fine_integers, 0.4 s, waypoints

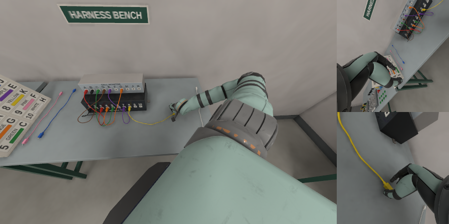R 323 -444 17, -5 -20 -98, 97 -24 0, 15, tips 13 20 104, 13 59 106, 5 37 62. L 500 325 353, 17 18 -97, -72 70 0, 15, tips 13 -20 104, 13 -59 105, 5 -36 62. Base. Head -49 51. Camera 56 -58 633, 39 -47 -79, -75 -66 2
32279,-44360,1671,23692,18476,-2390,1504,1306,2013,10395,1264,5880,10551,529,3673,6222,49958,32487,35261,-11312,26768,1449,1494,1336,-1977,10393,1285,-5864,10522,534,-3600,6234,0,0,0,-8516,8985

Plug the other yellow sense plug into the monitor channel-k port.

32072,-44420,1437,23680,18469,-2381,1372,1300,2219,10444,1258,5565,10550,526,3683,6243,49946,32520,35258,-11311,26763,1440,1521,1288,-1916,10465,1327,-5822,10535,529,-3662,6208,-14,-19,2,-8510,8986
